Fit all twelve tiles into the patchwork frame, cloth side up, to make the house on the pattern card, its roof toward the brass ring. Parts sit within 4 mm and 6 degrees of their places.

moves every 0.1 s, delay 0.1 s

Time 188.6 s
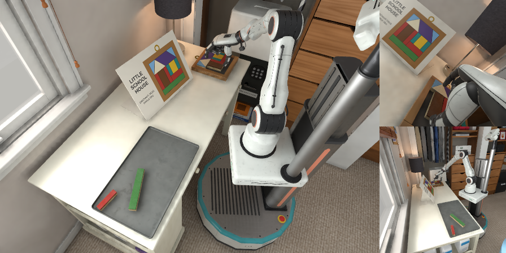C553 R548724548484598507410482540065t522507677i521625678m509562605r486557593l470556584e590613448

R478498463500492499500
R476499459500492498500
R474499456499491498500
R473499455498490499500
R473499455498491499500
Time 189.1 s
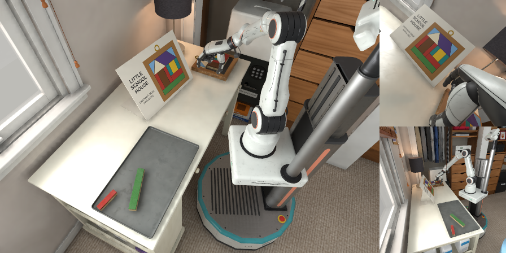C553 R536723527486599505405486527065t522507677i521625678m509562605r486557593l470556584e586608436

R473499455499491499500
R474498456499491499500
R474499456498491499500
R474499456498491499500
R473499456499491499500
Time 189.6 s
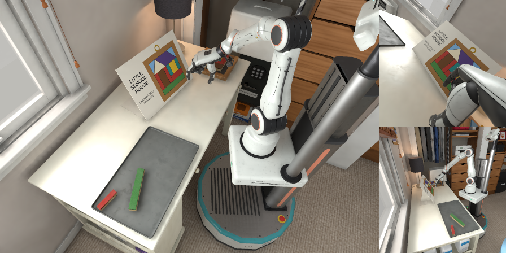C553 R521723502489599502401489511065t522507677i521625678m509562605r486557593l470556584e585605423

R473499455499491499500
R474499456499491499500
R474499456499490499500
R473499455499490499500
R473499456499491499500
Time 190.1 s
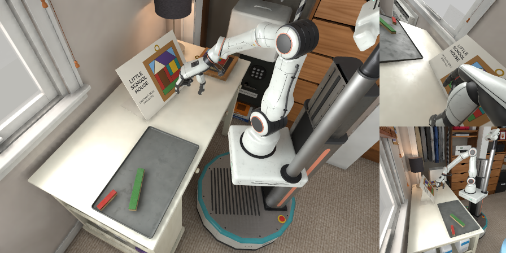C553 R507723478493600501401493493065t522507677i521625678m509562605r486557593l470556584e586604413

R474499455499491499500
R474499456499491500500
R474499456499491500500
R474499457500491499500
R473499455500491499500
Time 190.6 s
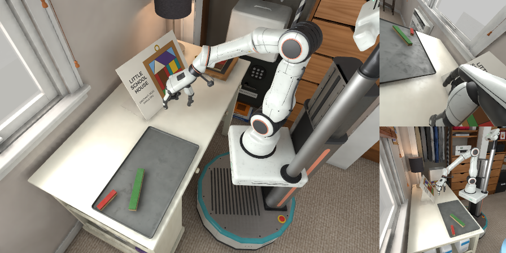C553 R492723454496600500403496476065t522507677i521625678m509562605r486557593l470555584e588604409

R473499455499491500500
R473499456499491500500
R473499456499492500500
R473499456499492500500
R474499456499491500500
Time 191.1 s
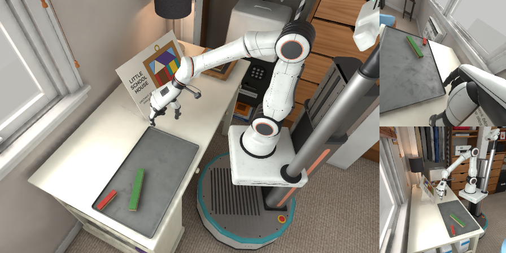C553 R478723430500600500408500460065t522507677i521625678m509562605r486557593l470555584e585604410

R474499456500491500500
R473499455500491500500
R473499455500491500500
R473499456499491500500
R473499455499491500500
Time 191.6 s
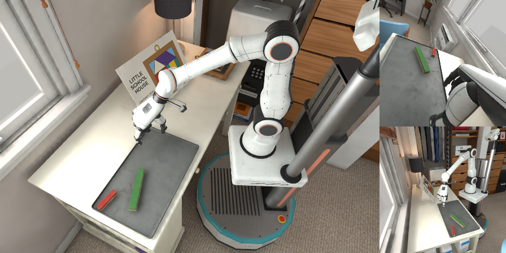C553 R463723406502600503416503445065t522507677i521625678m509562605r486557593l470555584e574605411

R473499456499492500500
R473499455500492500500
R473499455500491500500
R474499455499491500500
R474500456499491500500
